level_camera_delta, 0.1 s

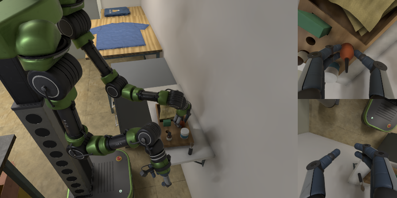R 27 782 373, 0 100 0, -58 0 82, 35, tips 0 -27 145, 12 25 147, -12 25 147. L 173 852 737, 0 100 0, 80 0 60, 30, tips 0 24 145, 12 -22 146, -12 -23 146. Base. Camera 904, -2 67 74, 100 2 0

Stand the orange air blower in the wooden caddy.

R500500500500500500501t500500500i500500500m500500500 L500500500500500500512t500506500i500493500m500494500 B500500500
